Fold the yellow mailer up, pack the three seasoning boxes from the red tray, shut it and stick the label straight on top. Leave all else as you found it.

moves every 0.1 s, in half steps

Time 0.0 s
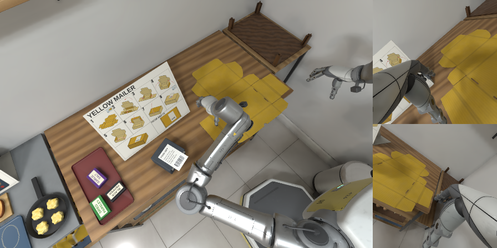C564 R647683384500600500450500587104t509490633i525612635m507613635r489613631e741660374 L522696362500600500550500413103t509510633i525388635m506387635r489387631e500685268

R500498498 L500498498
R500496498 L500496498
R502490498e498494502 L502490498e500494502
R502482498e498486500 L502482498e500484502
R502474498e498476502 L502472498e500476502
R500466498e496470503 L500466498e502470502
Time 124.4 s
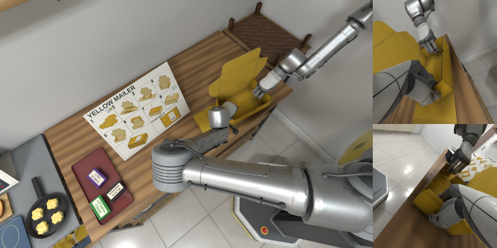C564 R595720401497599511416504446004t518545633i524565634m507565634r489564630e679610424 L545714364498600508441505419000t517459634i524446636m505446634r488447632e490615280

Rt496511496i500494499m500499500 Lt504468485i495520490r501506497
Rt496508497i500496499r499500500 Lt504468485
Rt497507498i500497499m500501500 Lt504468485
Rt497505498i500498499 Lt504468485m500506497r500505498
Rt498505498 Lt504468485
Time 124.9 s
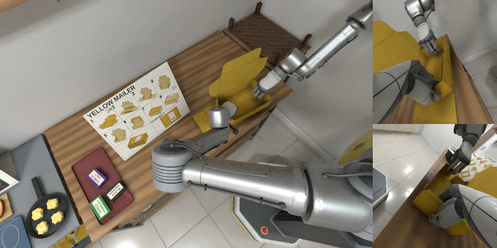C564 R595720401497599511416504446007t517543634i525567634m507567634r488565630e679610424 L545714364498600508441505419000t517459634i526446636m505446634r489447632e490615280

Rt498504499i500498500r501500500 Lt504468485
Rt498504499i499499500 Lt504468485r500506497
Rt498504499r500501500 Lt504468485i494520490
R504500499t498504499m500500501 Lt504468485
Rt498503499 Lt504468485
Rt498503499r500501501 Lt504468485
Rt498503499 Lt504468485r500505498
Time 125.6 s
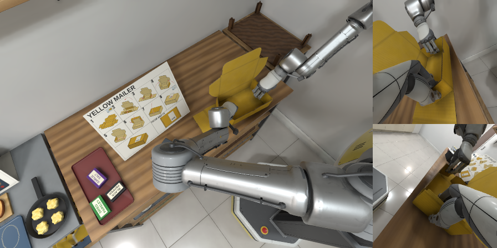C564 R595720401497599511416504446009t517543634i524568635m507568635r489567631e680609424 L545714364498600508441505419000t517459634i524446636m505446634r488448632e490615280

Rt498503499 Lt504468485
Rt498503499m500499499 Lt504468485i495521490
Rt498503499r500499500 L500502500t504468485
Rt498503499 L498506500t504468485
Rt498503499 L496508501t504468485
Rt498503499 L496510501t504468485
Rt498503499 Lt504468485
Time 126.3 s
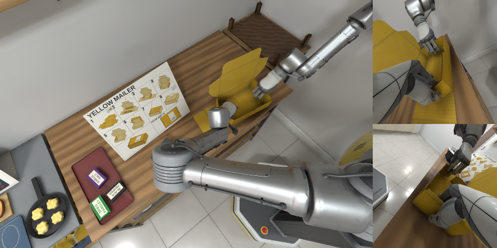C564 R595720401497599511416504446009t517543634i524568635m507568635r489566631e680610424 L545715364498600509441506419000t517459634i525446636m505446634r488448632e491616281

Rt498503499r500499500 Lt504468485
Rt498503499 Lt504468485i494521489
Rt498503499 Lt504468485
Rt499502499i500499500 Lt504468485
Rt500501500m500499500 Lt504468485r501506497
Rt500499500i500501500m500501500r500501500 Lt504468485
Lt504468485
Lt504468485r500505497
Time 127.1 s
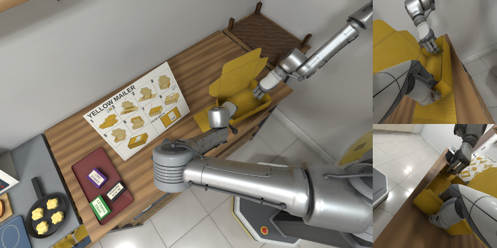C564 R595720401497599511416504446011t517542634i524570635m507569635r489567632e679610424 L545715364498600509441506419000t517459634i525446636m505446634r489448632e491616281

Lt504468485i494522489
Lt504468485
Lt504468485
Lt504468485
Ri500501500m500501500r500497500 Lt504468485
Rt500502500r500494500 Lt504468485
Rr500499500 Lt504468485
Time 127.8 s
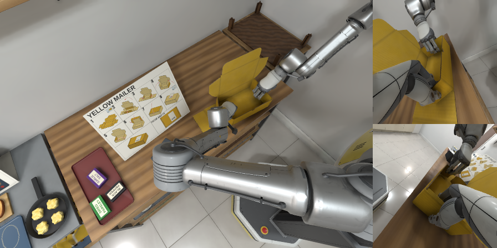C564 R595720401497599511416504446012t517543634i524571635m507570635r489566632e680610424 L544715364498600508441505419000t517459634i525446636m505446634r489447632e491616281

Rt500503500 Lt504468485
Rt500506498i500496499m500498500 Lt504468485
Rt502518492i499489497m499495498r500498499 Lt505468485
Rt503528486i498483495m499492497r500495498 Lt505468485
Rt503527486m500493497r500495498 Lt505468485
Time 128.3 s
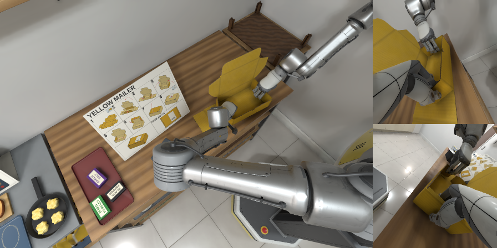C564 R596720402498599511416504446004t518547633i524567634m506567634r489566631e680609424 L544715364498600508441505419000t517459634i525446636m505446634r489447632e491616281

Rt502525487i499486495m500494498r500495498 Lt503479491i496515493m500504498r500503498
Rt502525487 Lt501495499i499504499m500501500r500501500
Rt502525488 Lt500501500i502500500m500499500r500499500
Rt502525487 Li502499500
Rt502525487 Li501499500m500499500r500499500
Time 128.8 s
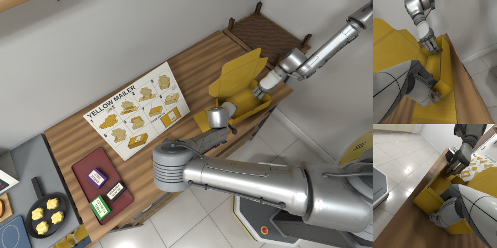C564 R596720401498599511416504446004t518547633i525567634m506567634r489565631e680609424 L544715364498600508441505419001t517461634i525444636m505445634r489446632e491616281

Rt502525487 Lt500500499m500499500r500498500
Rt502525488 Lt500503500i501496500m500496500r500496500
Rt502525488 Lt499507499i501489500m500491500r500492500
Rt501524488m500494498 Lt499506500i500487500m500491501r500492499
Rt501524488 Lt500502500i500494499m501494501r500492500
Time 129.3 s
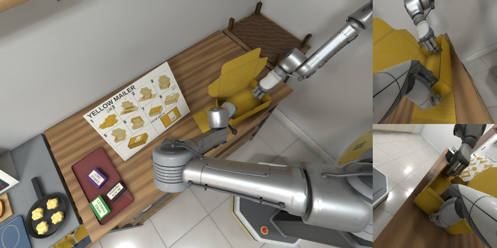C564 R595720401497599511416504446004t518547633i525567634m506567634r489565631e680609424 L544716364498600508441505419017t516468634i525433636m506436635r489437631e491617281

Rt501524488 L500488500t500499501
Rt501524488 L500454500t500498500
Rt501524488 L510426498502498498500t500502500i500497500m500496500r500495500
Rt501524488 L539420493509494492500t499506500i500493500m500492500r500492500
Rt501524488 L567430491514490487500t499507500i500492500m500492500r500492500
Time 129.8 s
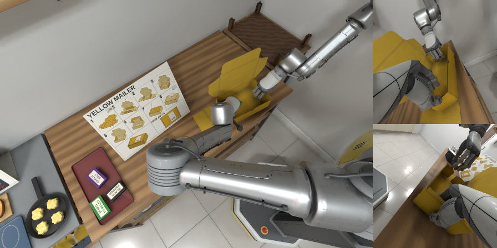C564 R595720401497599511416504446004t518547633i525567634m507567634r489565631e680609424 L547704364500599511443509418022t515469634i525430635m506430635r489430631e489610278

Rt501524488 L582442494518488485500e506554462
Rt501524488i498486495 L585458502520486484500e515578469
Rt501524488 L591482513522482486500m500499500e532614476
Rt501524488 L595500520523478490500
Rt501524488 L600508526525476492500
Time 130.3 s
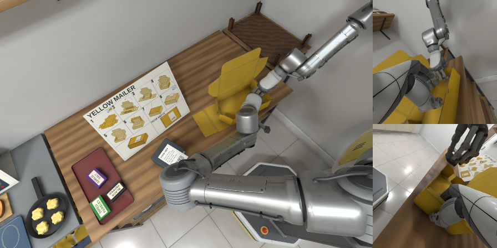C564 R595720401498599511416504446004t518547633i524567634m507567634r489565631e680609424 L572695367508595530459531414032t515473634i525425635m506425635r489425631e495632271

Rt500524488 L602510529525474494500
Rt500524488 L603510533525474494500e605644508
Rt500524488 L599510534525474494500e615630509
Rt500524488 L589514532525472494500e624618499
Rt500524488 L576522530525474494500e624602491
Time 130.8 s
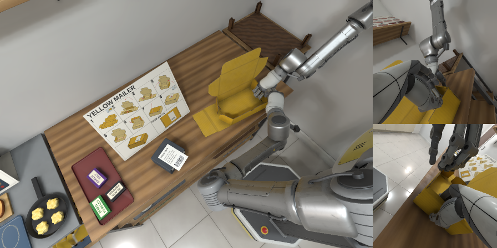C564 R595720401497599511416504446004t518547633i524567634m507567634r489565631e679609424 L596698377504586551482551416032t515473634i525425635m506425635r489425631e521667272

Rt500524488 L558540531522478496500e612580489
Rt500524488 L539550528516484499500
Rt500524488 L519534517
Rt500524489 L507512503504498499500
Rt499524489
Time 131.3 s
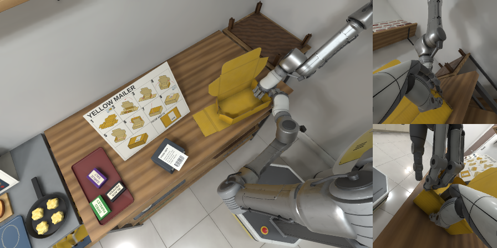C564 R595720401497599511416504446004t518547633i524567634m507567634r489565631e679609424 L603705382500581559490559420032t515473634i525425635m506425635r489425631e539679270

Rt499524488 L499500496
Rt499524488
Rt499524488
Rt499523488m500494497 L498500498
R499496496t499523488 L498502498
Rt499523488
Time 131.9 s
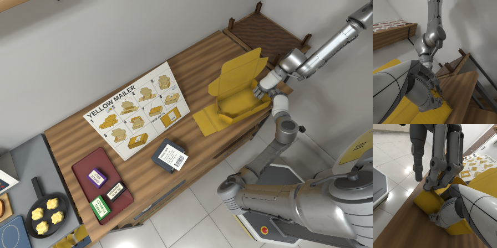C564 R595720401497599511416504446004t518547633i524567634m507566634r489565631e679609424 L603706382500581559490559420032t515473634i525425635m506425635r489425631e539679269

Rt499523489
R500498498t499523489
Rt499523489
Rt499523489 L500504498
Rt498523489 L498512498
Rt498523489 L496516499
Rt498521490i499487495m499495498r500497499 L498516500
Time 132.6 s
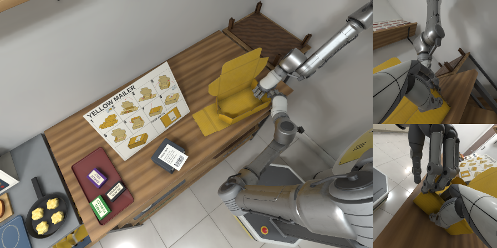C564 R595720401498599511416504446004t518547633i524567634m507566634r489565631e679609424 L603708382500581559490559420033t515473634i525425635m507424635r489425631e540680268

Rt499510496i500494498m500498499r500499500 L498514498
Rt500501500i500499500m501500500r500500501
Rt500501500i500499500m500499500r500499500 L498506498m500505500
Rm500499500r500499499
Rt500502499 Lm499507499
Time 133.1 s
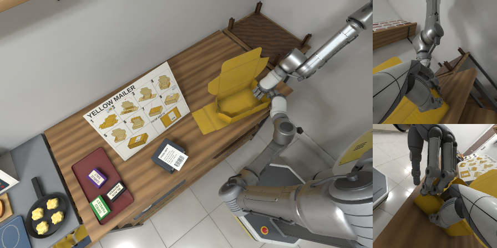C564 R595720401497599511416504446007t518545634i525569635m507567634r489565631e679610424 L602709382500580560490559420034t515474634i525425635m507422636r489425631e540680268

Ri499499499r500500499 Lm499507499
Rt500498499i499502499m500503499r500504500 Lm499507499
Rt499491500i500507500m500508500r500507500 Lm499508498
Rt497481500i500511500m500512500r500510500 L497504496m499508498
Rt497484501i501510500m499510501r500507500
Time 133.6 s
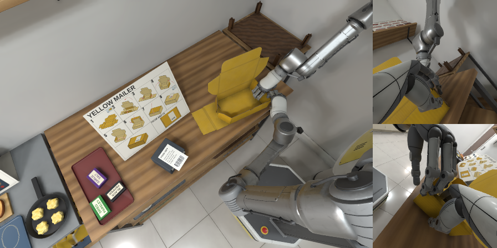C564 R595720401497599511416504446031t516532633i524579635m507578634r488574631e679609424 L603709383501580560490559420033t515474634i525425635m506423636r489425631e540680268

Rt498491501i501508500m499504501 Lm499509498
Rm500499501
Ri500499500m500497500r500499501
Ri500496501 Lm500510497
Ri500494501
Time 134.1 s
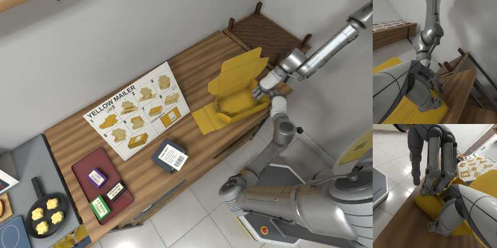C564 R595720401497599511416504446038t515527634i525583635m506579635r488576632e679609424 L603709383501580560490559420033t515474634i525425635m506423636r489425631e540680268

Ri500495500m500498500 Lm500511497
Rm500498500
Ri500497499m500499500
Ri500497500 Lm499511497
Rm500501500 Lm499512496
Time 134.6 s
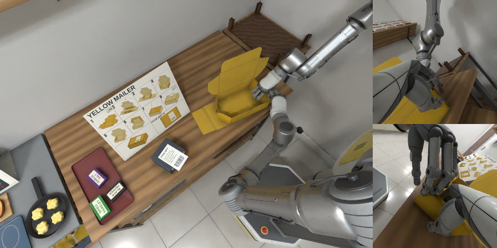C564 R595720401497599511416504446036t515527634i525579635m506577635r488575632e679609424 L602709383500580560490559420033t515474634i525425635m507423636r489425631e540680268

Ri499497500
Ri499497499m501500500
Rm500499500r500498500
Rt501504500i500499500m500496500r500495500 L497496494m499511497
Rt501505500i501500500m500495500r500494500 L495486495
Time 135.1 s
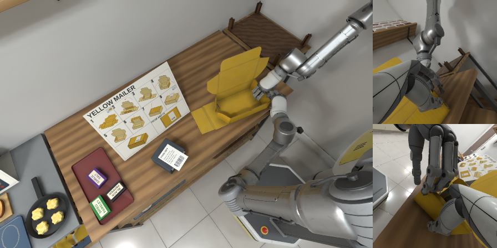C564 R595720401497599511416504446034t515527634i525578635m507577635r488573632e679609424 L602709382500580559490559420031t515474634i525425635m506427634r489425631e540680268

Rm500495500r500494500 L493482495
Rt501504500m500500499r500499499 L491486495m500503499
Rt501503500i499500500m500501500 L493492495m501500500
Rt501503500 Lm501497501e491494506
Rt501504500 Lm501493502
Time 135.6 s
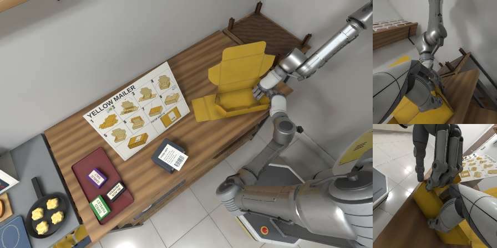C564 R595720401497599511416504446027t516534634i525579635m507575635r488570631e679609424 L601706382500581559490559420028t515473634i525425635m507432633r489425631e538679268

Rt500501500i500499500m500499500r500501500 Lm500492502
Rt501512496i500492499m500496499
Rt502524491i499485497m500492498r500498500 L500498498
Rt503529487i499482495m499491497r500496499
Rt501520491i499485496r500497499
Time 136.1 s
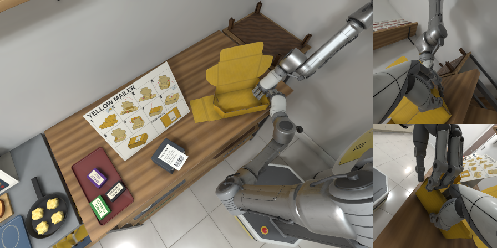C564 R595720401497599511416504446005t519548630i525572634m506567633r488568630e679609424 L601706382500581559490559420032t515473634i525425635m506426635r489425631e538679269

Rt500515493i498483495m500495498r500497499
Rt499514494
Rt499515494i498483495m500495499
Rt499517493m500495499r500499500
Rt499518492m500495498
Rt499518492i499483495m500494498r500499500
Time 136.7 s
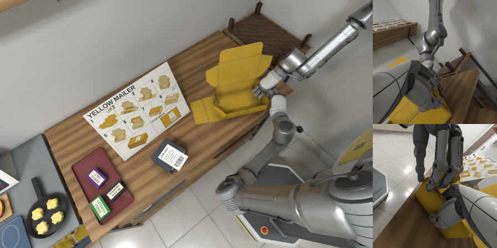C564 R595720401497599511416504447004t518548631i524571635m507565634r489565630e679610424 L601706382500581559490559420032t515473634i525425635m506426635r489425631e538679269

Rt499518492i499483494
Rt498518492r500499500 L494500491
Rt498519492i498482494m500493497 L485500484
Rt498519491i498483494r500499500 L483504485
Rt498519491 L490510491
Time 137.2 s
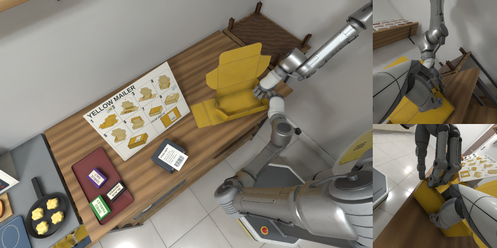C564 R595720401497599511416504447004t518547631i525570635m507565634r489564630e680610424 L598707380500581559490559420032t515473634i525425635m506425635r489425631e536678266

Rt498520491r500499500 L497516496
Rt498520491m499492497 L500518498
Rt498520491r500499500 L500514498
Rt497520491m499492496
Rt497520491i497483494m500492496r500499500 Lm500504501
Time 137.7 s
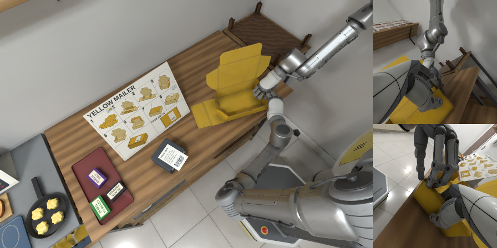C564 R595720401498599511416504447004t518547632i525569635m507565634r489562630e679610424 L598708380500580560490560420034t515473634i525425635m506422635r489425631e537679264

Rt497520491 Lm500505501
Rt497520491r500499500 L500510500m500506501
Rt497520491 L500512500497500505500
Rt497519492i499485495r500499500 L502512502498500513500m501507500
Rt498509497i500493498m500497499 L502514502497500519500
Rt500501500i500501500m500501500r500501500 L502514502497500519500m500508500
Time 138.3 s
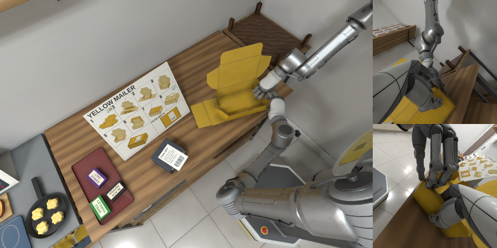C564 R595720401498599511416504447005t518545633i525569635m507565634r489561630e679610424 L598708380493579561485560421033t515474634i525425635m507423635r489425631e538679266

Rt500501500i499500500m500501500r500501500 L502516500496500515500
Rm500499500 Lm500508500
Rm500499500
Lm501508499
Rt501503498m500499499 Lm501509499
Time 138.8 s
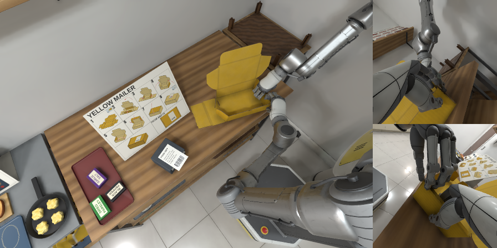C564 R595720401497599511416504446008t518544633i524570635m507566635r489562630e679609424 L598709380489578561482559421033t515474634i525425635m506423636r489425631e538679267

Ri500498499
Rt501504498m500498499
Ri501497499 Lm501509499
Rt501503498i501499499m500500499r500502500
Rt500500499i500502500m500502500r500504500 Lm501510498
Rm500503500 Lm500510498
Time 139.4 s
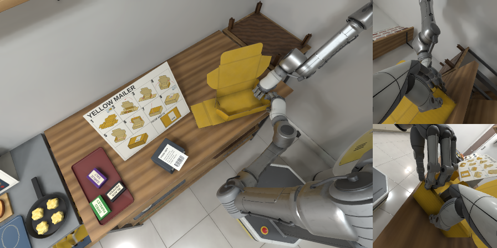C564 R595720401498599511416504446008t518544632i525571634m507566634r489564630e679610424 L598709380489578561482559421033t515474634i525425635m507423636r489425631e538679267

Rt500500499
Ri500501500 Lm500511498
Rm500499500
hold
Ri500499500
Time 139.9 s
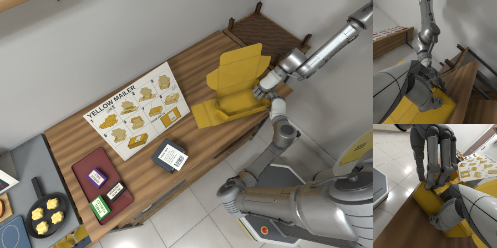C564 R595720401497599511416504446011t518543631i524572635m507567634r489566630e679609424 L598709380489578561482559421033t515474634i525425635m507424636r489425631e538679267

Rt500500501i500498500
Ri500497500
Lm500511497
Ri500498500
Ri500498500
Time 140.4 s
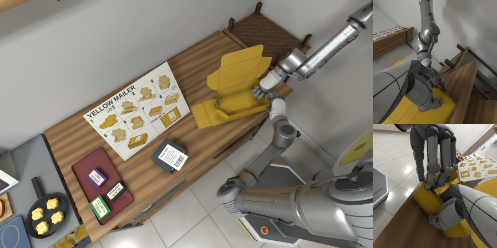C564 R595720401497599511416504446010t517543632i524570635m507567634r489566630e679609424 L598709380489578561482559421033t515474634i525425635m506424635r489425631e538679267

Lm500512497
Ri499498499
hold
Rt500498500i500500499m500502500r500502500
Rt498486501i500506500m500506500r500508501
Rt497485502i501508501m500507501r500508501
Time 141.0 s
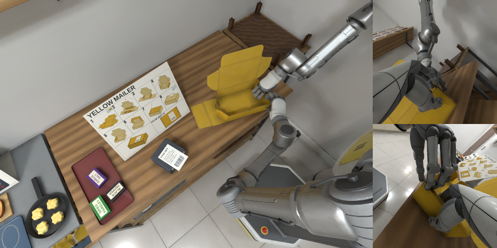C564 R595720401497599511416504446016t517539633i524571634m507570634r489569630e679609424 L598709380489578561482559421033t515474634i525425635m506424635r489425631e538679267

Rr500506501
Rt499495501i501502501 L500512498
Ri500498500
Rt500499500
Rt500499500
Lm501512497
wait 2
Rt501504500i500498500m499497500r500497500
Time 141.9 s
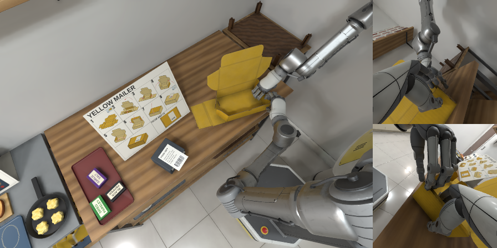C564 R595720401497599511416504446032t515527634i525575635m507575635r488575631e679609424 L598709380489578561482559421032t515474634i525425635m507425635r489425631e538679267

Rt501505500i500496500m499495500r500496500 Lm500513497
Rt501505500r500496500
Rt501504500i500496500m500496500r500496500
Rt501504500i500496500m500496500r500496500
Rt501504500i500496500m500496500r500496500 Lm499513497
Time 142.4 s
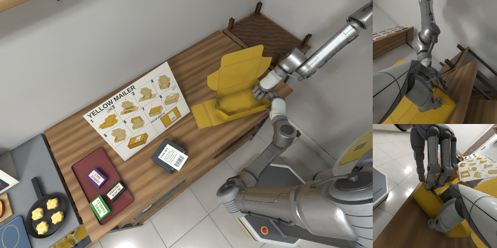C564 R595720401497599511416504446020t516533634i525570635m506569635r489569631e679609424 L598709380489578561482559421032t515474634i525425635m507425635r489425631e538679267

Rt501504500i500501500m500495500r500496500
Rt501504500m500496500r500495500
Rt501504500m500495500r500495500
Rt501504500m500501500r500495500
Rt501504500r500495500
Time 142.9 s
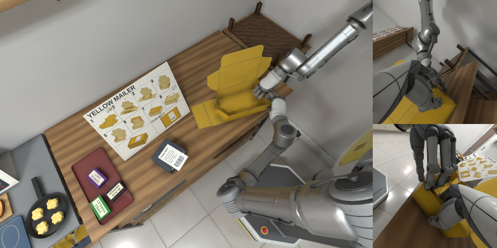C564 R595720401497599511416504446011t517540634i525571635m506564636r489561631e679609424 L598709380489578561482559421032t515474634i525425635m506425635r489425631e538679267

Rt501504500m500501499r500495500
Rt501504500r500499500
hold
Rt500505498i500497499m500498499r500504499
Rt502517493i499490497m500495498 Lm501513497
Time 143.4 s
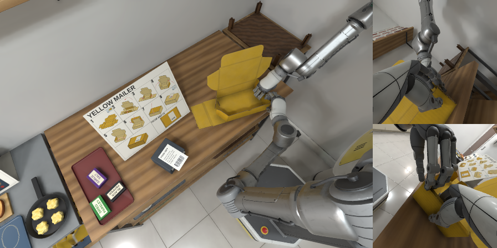C564 R595720401497599511416504446007t518545634i525570635m506565635r488562631e679609424 L598709380489578561482559421032t515474634i525425635m506425635r489425631e538679267

Rt503527487i498484495m500491497r500502500
Rt502520491i499488497m500493498r500497499
Rt501518492i499489497r500497499
Rt501518492
Rt501518492
Rt501518492m500494497
Rt501518492 L503494493e491494508
Rt501518492 L504464487e483490509
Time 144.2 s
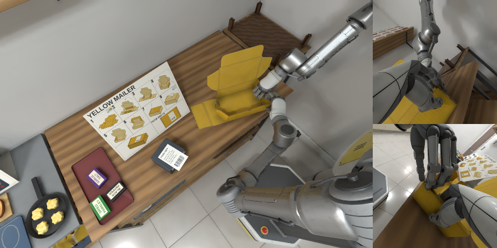C564 R595720401497599511416504446005t518546633i524568635m507564635r488561630e679610424 L598708380489579561482558421029t515474634i525425635m507431634r489425631e538679267

Rt501518492 L508440476493494497500t500503500i500498500m500500499r500497500e491494506
Rt501518492 L512442461485484493500m500488502e510506498
R504498501500496500500t501518492 L506456452478476488500m499487502e528514495
R512498512500490500500t501518492 L496466454478474488500e530516495
R516498520500484500500t501518492 L483474462476474488500m500497501
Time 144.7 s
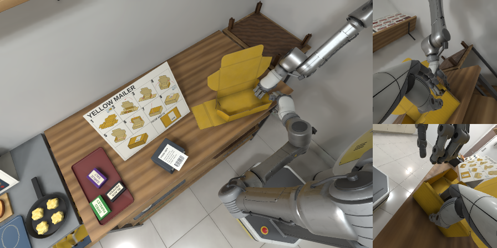C564 R596720402497599510417503444005t518546633i524568635m507564635r488561630e678607424 L599696370488587548498548412037t514476634i525423635m506424635r489422632e540681266

R518500523500482500500t501518492 L470484469476474488500
R518500523500482500500t501519491i499489496m499493497r500499500 L457490473476476488500
R518500521502482500500t501522490i499487496m499492497 L443494477476478488500
R518498519502482498500t502525488i499485495m500491496r500498499 L426496484476480490500e476488500
R518498521502482498500t502526487i499484494r500499500 L409500491476482490500e458478503
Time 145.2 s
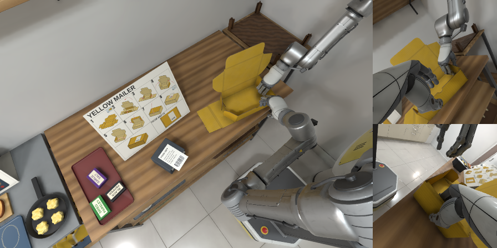C564 R601720409495599510428503431004t518546633i525569635m506564635r488560630e669597425 L587695364491596525520527406037t514476634i525423635m507423635r489422632e541681264

R516498524500482500500t502526487 L396502499478484490500e449474501
R514500522500482500500t502526487 L393504504478484490500e447472499
R513498514500486498500t501523490i498487496m499492497r500499500 L394504508480486491500e448468503
R507498505t501517493i498491497m499494497r500500499 L392506508483486493500e447466501
Rt500509497i499495499m500497499r500500499 L414504507489490496500
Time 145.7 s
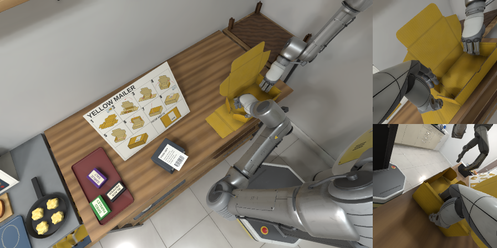C564 R604720414494599509437503423004t518546633i525568635m506564635r488561631e662592425 L559697365498600506534506406037t514476634i525423635m507423635r489422632e528674264

Rt500501500i501500500m501500500r500499500 L458500503496494499500
Rt500500499i501500500r500500501 L492498499
Ri500501500m500501500r500501500
Rt500500499r500502500
Ri500501500m500501500r500502500
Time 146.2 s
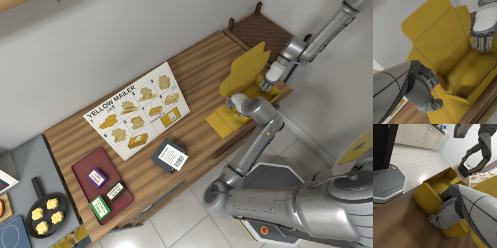C564 R604720413494599509437503423008t517543633i525570635m507566635r488562631e661592424 L554697365499600503537504407037t514476634i525423635m507423635r489422632e525672264

Rt499495500i500505500m500505500r500506500
Rt498485501i500511500m500509500r500510500
Rt497483501i500511500m500509500r500510500
R502498498t498489500i500506500m500504500r500508501
Rt499496500i500500501
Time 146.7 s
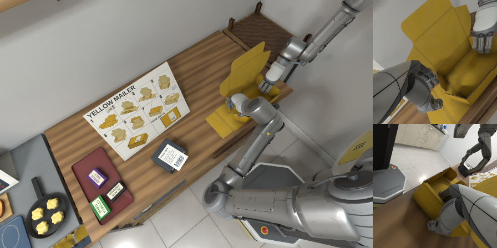C564 R604720413494599509437503422035t515527634i525581635m507575635r488574631e661592424 L554697365499600504537504407037t514476634i525423635m507423635r489422632e526672264

Ri500498500
Ri500497500
Ri500497500
Ri500497500
Ri500497500
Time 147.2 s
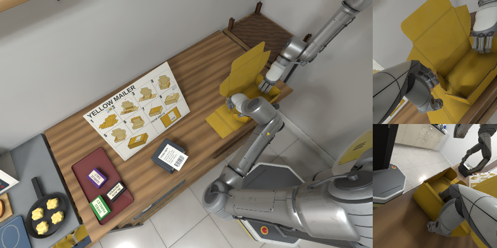C564 R604720413494599509437503423033t515526634i525577635m507575635r488576632e661592424 L554697365499600504537504407037t514476634i525423635m507423635r489422632e526672264

Ri500497500
hold
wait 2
R500496498500502500500
R500486498500514502500
R499472496498528502500
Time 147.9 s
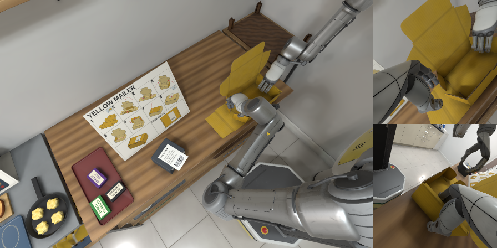C564 R604719413494599509434503425032t515526634i525574635m507575635r488576632e664592425 L554697365499600504537504407037t514476634i525423635m507423635r489422632e526672264

R501456496497536505500
R501444494497534505500
R507428483497522505500
R504422467495508505500
R468446455498504502500
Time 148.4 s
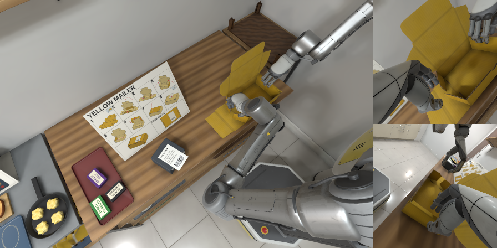C564 R605704410492599507419498442032t515526634i525574635m507575635r488576632e683587425 L554697365499600504537504407037t514476634i525423635m507423635r489422632e526672264

R429480451502506498500
R429514455
R450538468502504498500
R474568480
R490588488
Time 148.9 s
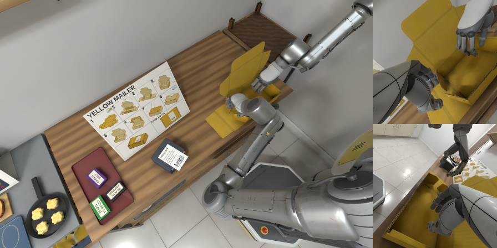C564 R591709401495600509416501445032t515526634i525574635m507575635r488576632e677599425 L554697365499600504537504407037t514476634i525423635m507423635r489422632e525672264

R497578492
R499554496
R502540498
R501534496
R502522500
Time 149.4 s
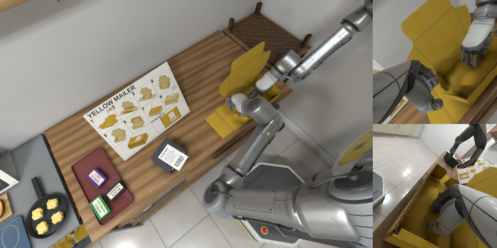C564 R590722400494599508417499445031t515526634i525572635m507575635r488576632e676612423 L554697365499600504537504407037t514476634i525423635m507423635r489422632e526672264

Ri500504501
hold
Ri500505501
L494504503498500500500
Ri500506502 L475528506496498499500
